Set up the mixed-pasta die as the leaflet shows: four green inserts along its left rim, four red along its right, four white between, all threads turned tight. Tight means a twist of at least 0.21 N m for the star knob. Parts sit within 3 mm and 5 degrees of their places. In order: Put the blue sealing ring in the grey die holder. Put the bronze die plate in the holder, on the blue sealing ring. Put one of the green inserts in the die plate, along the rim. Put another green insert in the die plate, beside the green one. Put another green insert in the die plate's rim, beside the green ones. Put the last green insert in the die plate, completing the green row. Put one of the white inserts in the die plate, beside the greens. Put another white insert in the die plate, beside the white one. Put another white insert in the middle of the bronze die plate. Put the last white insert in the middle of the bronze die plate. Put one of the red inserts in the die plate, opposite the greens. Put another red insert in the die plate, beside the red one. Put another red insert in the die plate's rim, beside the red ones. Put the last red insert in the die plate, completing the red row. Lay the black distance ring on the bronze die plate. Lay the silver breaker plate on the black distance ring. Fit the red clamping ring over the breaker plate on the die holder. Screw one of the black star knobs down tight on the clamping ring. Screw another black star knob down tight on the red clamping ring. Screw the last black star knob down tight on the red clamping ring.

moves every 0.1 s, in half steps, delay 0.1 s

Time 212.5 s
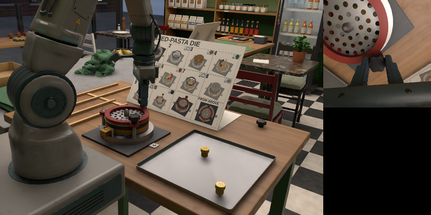C520 R485585482500600500491500600028e468463424

R500500498498618500500
R500500498498618502500
R500500498498620502500
R500500498498620502500
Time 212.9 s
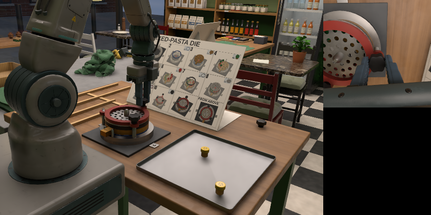C520 R485585482501600501572499570028e463462426

R500500498498620502500
R502500498498618502500
R502500498500618502500
R502500498500620502500
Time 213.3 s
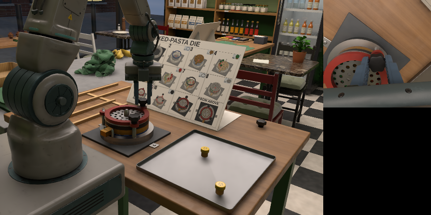C520 R485585482501600500599499488028e458462429

R502500498500620502500
R502500498500620502500
R502500498500620502500
R502500498500618502500
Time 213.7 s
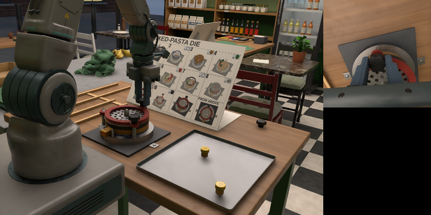C520 R485585482501600500552499414028e454462431

R502500498500618500500
R504500498500620500500
R504500498502620500500
R504500498502620500500
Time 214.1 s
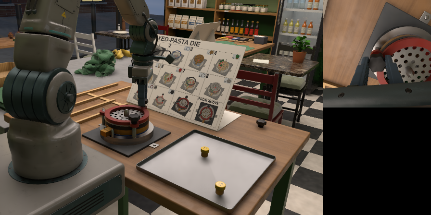C520 R485585482500600500465500406028e450463433

R504500498500620500500
R504500498500618500500
R504500498500616500500
R504500498500604500500
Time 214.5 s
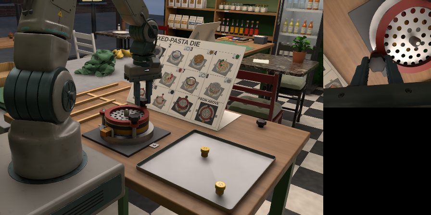C520 R485585482500600500405500468028e446463436

R504500498500584498500
R504500498500548498500
R504500498500516500500
hold
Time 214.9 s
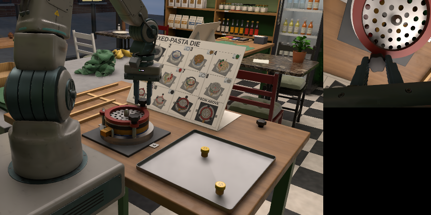C520 R485586482500600500402500518028e443464438

hold
R504500498500500498513
hold
R500498498500498500500
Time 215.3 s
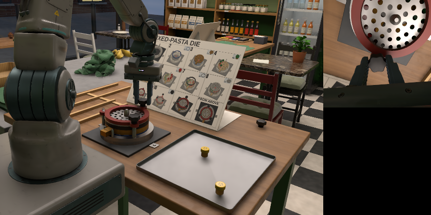C520 R485586481500600500402500519041e443464438

hold
R500500500500472500500
R500502500500426500500
R500500500500394500500
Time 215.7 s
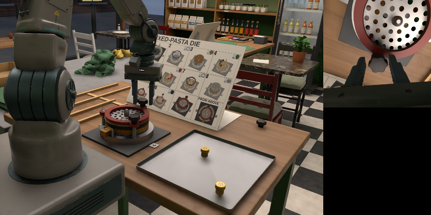C520 R485585481500600500400500503041e445463437

R500500500500382500500
R500500500500380500500
R500500500500382500500
R500500500500382500500
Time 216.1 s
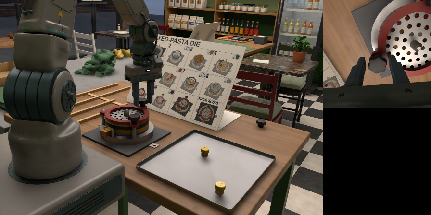C520 R485585481500600500434500425041e450463434

R500500500500382500500
R500500500500382500500
R500500500500382500500
R500500500500382500500
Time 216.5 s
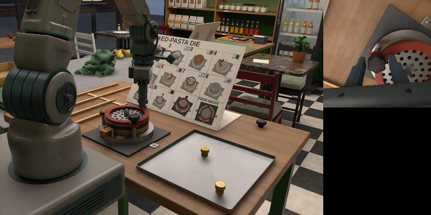C520 R485585481500600500517500402041e454462431

R500500500500382500500
R500500500500382500500
R500500500500382500500
R500500500500382500500
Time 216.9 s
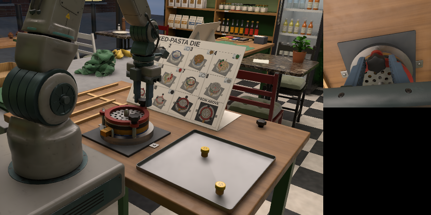C520 R485585481500600500588500452041e459462429

R500500500500382500500
R500500500500382500500
R500500500500382500500
R500500500502382500500
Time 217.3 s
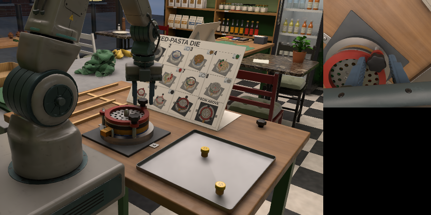C520 R485586482500600500593500538041e463463427

R500500498502382500500
R500500498500382500500
R500500500500380500500
R500500500502392500500
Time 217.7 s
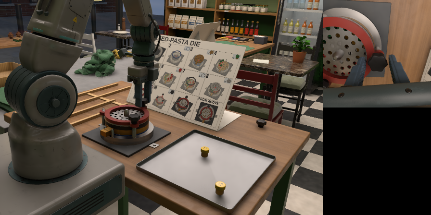C520 R485586481500600499529501596041e468463424

R500498500502416500500
R498498500500440500500
R500500500500462500500
R500500500500480500460
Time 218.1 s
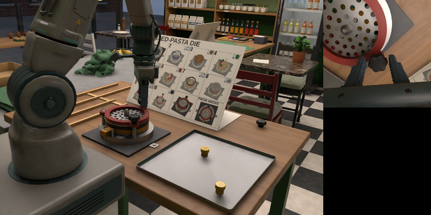C520 R485585481500600500471500596041e471464423

R500500500500492500500
hold
hold
R500500498500528500500
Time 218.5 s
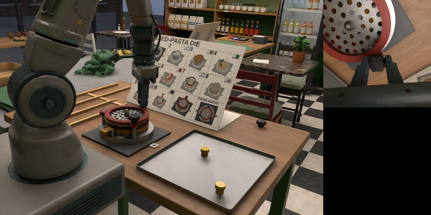C520 R485585482500600500465500594028e471464423

R500502498500574500500
R500502498498608500500
R500502498498620500500
R500502498498620500500
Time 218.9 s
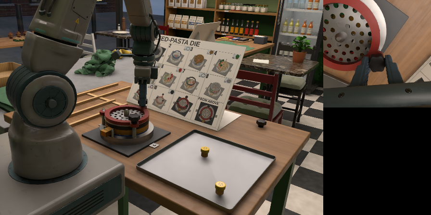C520 R485585482500600500523500597028e467463425

R502502498498620500500
R502502498498620500500
R502502498498620500500
R502502498498620502500
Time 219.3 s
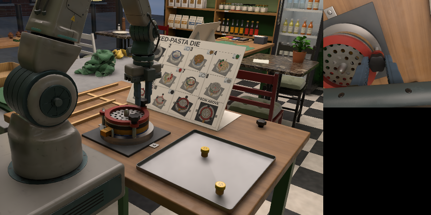C520 R485585482501600500590499543028e462462427

R502502498500620502500
R502502498500620502500
R502502498500620502500
R502502498500620502500
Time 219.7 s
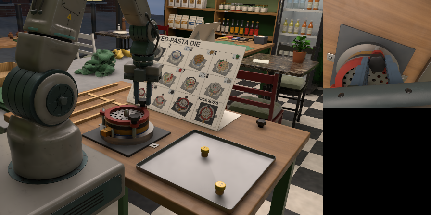C520 R485585482501600500590500456028e458462429

R502502498500620502500
R502502498500618502500
R502502498500618502500
R502502498500620502500
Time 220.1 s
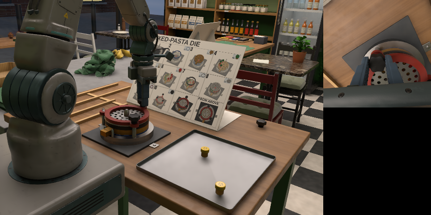C520 R485585482501600500522500402028e453462432

R502500498500620500500
R502500498500620500500
R504500498502620500500
R504500498502620500500
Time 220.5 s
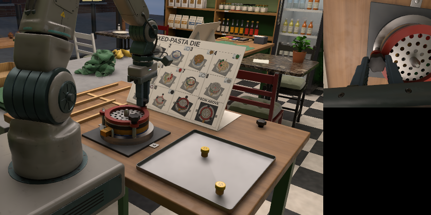C520 R485586482500600500437500422028e449463434

R504500498502620500500
R504500498502610500500
R504500498500596500500
R504500498500568500500
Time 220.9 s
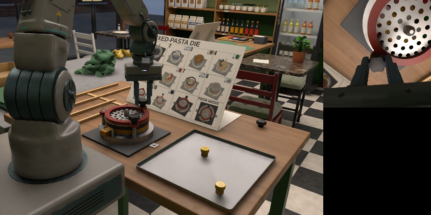C520 R485586482500600500400500496028e445464437

R504500498500530500500
hold
hold
R504500498500500500513
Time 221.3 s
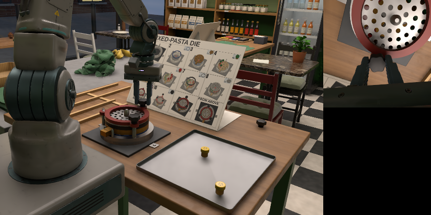C520 R485586482500600500402500517028e444464438

hold
hold
hold
hold
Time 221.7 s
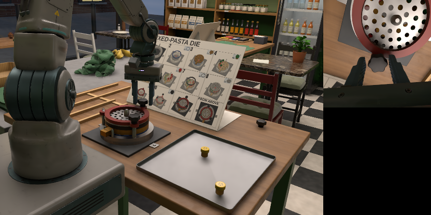C520 R485586481500600500402500518041e444464438

hold
R498500500500492500500
R500500500500450500500
R500500500500406500500
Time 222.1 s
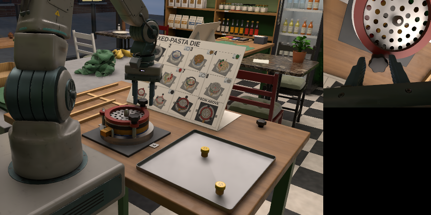C520 R485586481500600500400500502041e445464437

R500500500500386500500
R500500500500382500500
R500500500500382500500
R500500500500382500500
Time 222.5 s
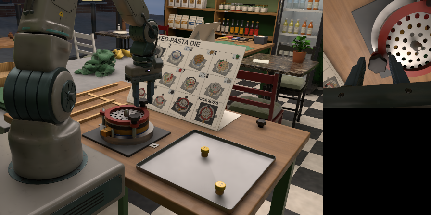C520 R485586481500600500434500425041e450463434

R500500500500382500500
R500500500500382500500
R500500500500382502500
R500500498500382500500
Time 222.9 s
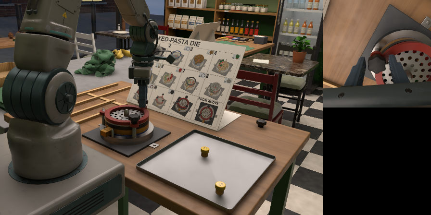C520 R485586482500600500517500402041e454462432

R500500500500382500500
R498500500500382500500
R500500500500382500500
R500498500500382500500
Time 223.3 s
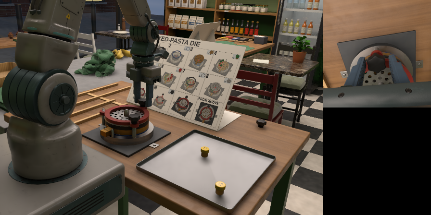C520 R485586482500600500588500452041e458462429

R500500500500382500500
R500500500500382500500
R500500500500382500500
R500500500500382500500
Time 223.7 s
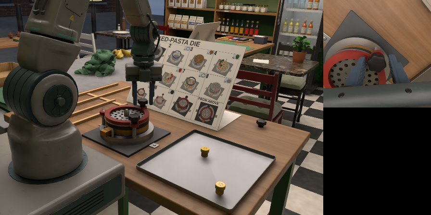C520 R485586481500600500593500538041e463463427

R500500500500382500500
R500500500502382500500
R500500498502382500500e516502490
R500500498500386500500
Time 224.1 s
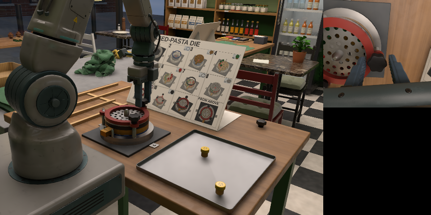C520 R485586481500600500529500596041e467463425

R498500500500404500500
R500500500502426500500
R500500500502452500500
R500500500500470500460
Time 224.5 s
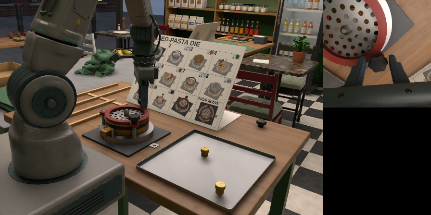C520 R485586481500600500472500596041e470463423

hold
hold
R500500498500500500500
R500500498500508500500
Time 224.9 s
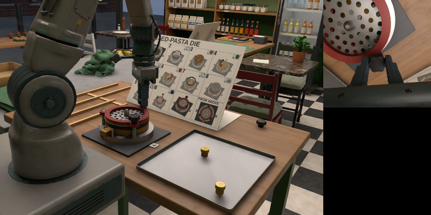C520 R485586482500600500466500594028e471464423

R500500498498550500500
R500500498498594500500
R500500498498616500500
R500500498498620500500
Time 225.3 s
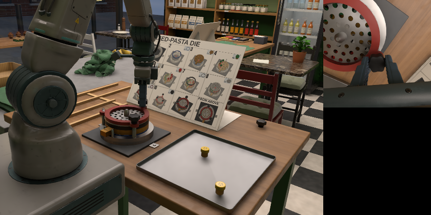C520 R485586482500600500523499597028e467463425

R500500498498620502500
R500500498498618502500
R500500498498618502500
R500500498498620502500
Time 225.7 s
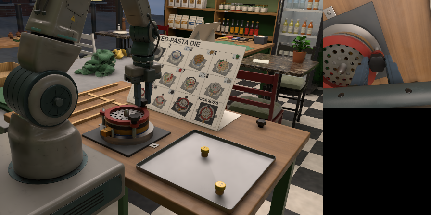C520 R485586482501600500590499543028e462462427

R502500498498620502500
R502500498500620502500
R502500498500618502500
R502500498500618502500
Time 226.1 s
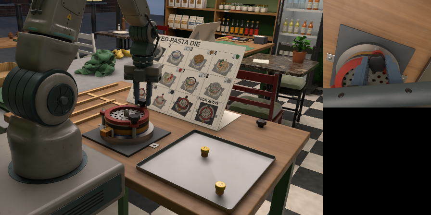C520 R485586482501600500590499456028e458462430

R502500498500620502500
R502500498500620502500
R502500498500620502500
R502500498500620502500
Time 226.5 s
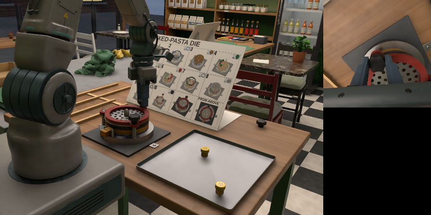C520 R485586482500600500521499402028e454462432

R502500498502618500500
R504500498502618500500
R504500498502620500500
R504500498500620500500
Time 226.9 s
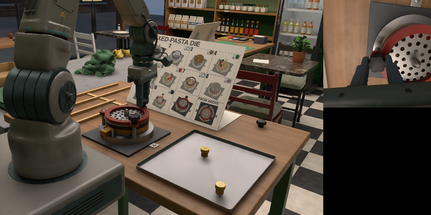C520 R485586482500600500437500422028e449463435

R504500498500620500500
R504500498500616500500
R504500498500604500500
R504498498500584498500
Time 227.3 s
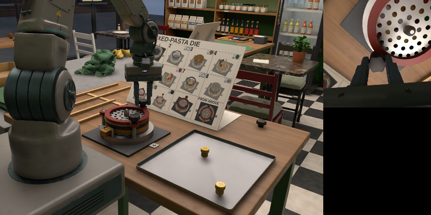C520 R485586482500600500400500496028e445464438

R504498498500548498500
hold
R504498498500504498500
hold
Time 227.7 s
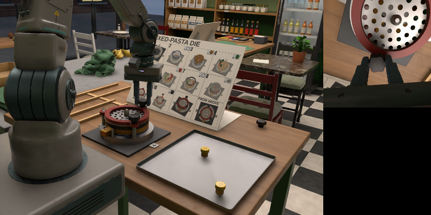C520 R485586482500600500402500518028e443464438

hold
hold
hold
hold
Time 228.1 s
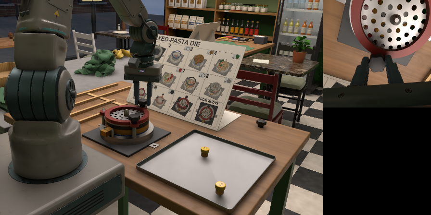C520 R485586482500600500402500518028e443464438

hold
hold
R504498498500498500513
hold
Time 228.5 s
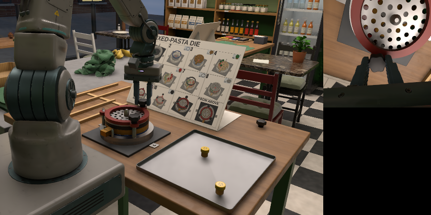C520 R485586481499600500402500518041e443464438

hold
hold
R500500500500494498500
R500500500500454498500
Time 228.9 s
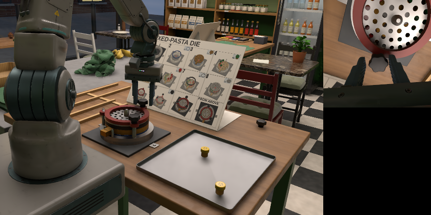C520 R485586481500600500401500516041e443464438

R498500500500410500500
R500502498500388500500
R500502498500382500500
R500500500500380500500
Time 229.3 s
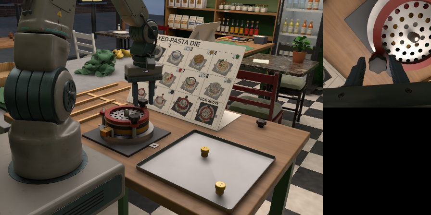C520 R485586481500600500418500443041e448463435

R500498500500382500500
R500500500500382500500
R500500500498382500500
R500500500498382500500
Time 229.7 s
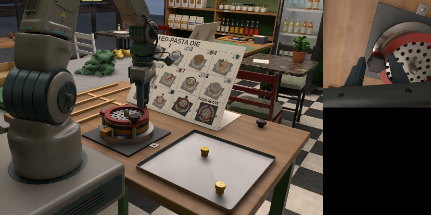C520 R485586481501600500493500400041e453462433

R500500500500382500500
R500500500500382500500
R500500500500382500500
R500500500500382500500
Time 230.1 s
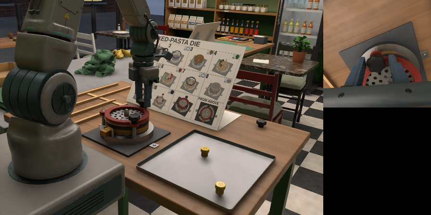C520 R485586482501600500573500432041e457462430

R500500498500382500500
R500500498500382500500
R498500500500382500500
R500500500500382500500
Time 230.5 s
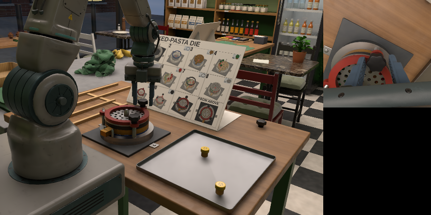C520 R485586481500600500599500514041e461462428

R500500500500382500500
R500500500500382500500
R500500500500382500500
R500500500500382500500
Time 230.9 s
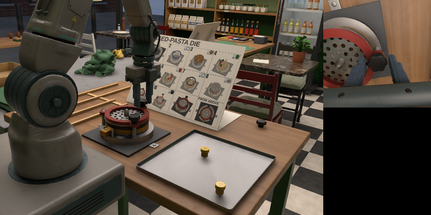C520 R485586481500600500551500586041e466463426

R500500500502384500500
R500498500502402500500
R500498500500424500500
R500500500500448500500
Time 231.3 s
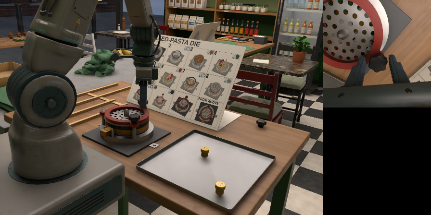C520 R485586481500600500480500598041e470464423

R500502500500470500460
R500500500500486500500
hold
hold
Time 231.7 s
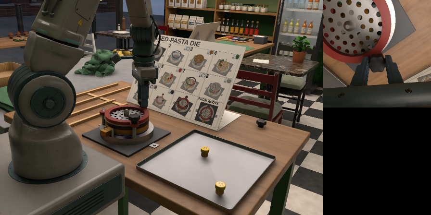C520 R485586482500600500465500594028e471464423

R500500498500506500500
R500500498500544500500
R500500498500590500500
R500500498500614500500
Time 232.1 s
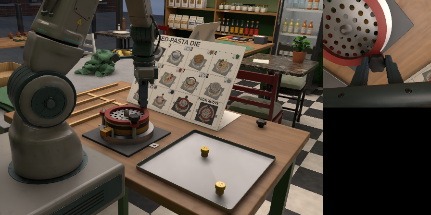C520 R485586482500600500498500600028e469463424

R500500498500618500500
R500500498500618500500
R502500498498618500500
R502500498498618502500
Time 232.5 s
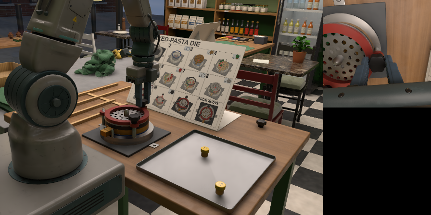C520 R485586482500600500576500566028e464463426

R502500498500618502500
R502500498498618500500
R502500498498618500500
R502500498500618500500
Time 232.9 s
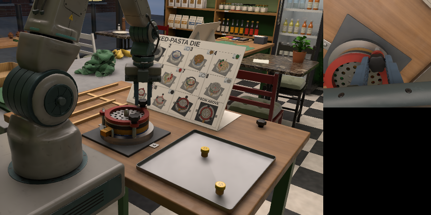C520 R485586482500600500599500483028e460462429

R502500498500618500500
R502500498500616502500
R502500498500616502500
R502500498500618500500
